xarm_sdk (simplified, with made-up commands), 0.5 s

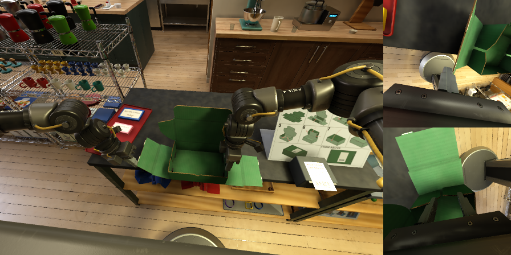R 436 -110 81, -9 1 -100, -100 0 9, 49. L 389 263 84, 0 -40 -92, 0 -92 40, 0. Base. Camera 124 9 655, 64 6 -76, 10 -100 0
right.set_servo_cartesian([436.0, -109.8, 81.1, 174.7, 0.4, -90.2])
right.set_gripper_position(377)
left.set_servo_cartesian([389.1, 262.7, 83.9, 156.6, 0.1, 0.0])
left.set_gripper_position(0)
base.move(0.0, 0.0, 0.0)

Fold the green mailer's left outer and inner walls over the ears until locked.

right.set_servo_cartesian([436.5, -111.1, 73.4, 174.6, 0.4, -90.2])
right.set_gripper_position(380)
left.set_servo_cartesian([390.8, 172.3, 137.6, 169.2, 0.2, -0.2])
left.set_gripper_position(3)
base.move(0.1, 0.0, 0.0)
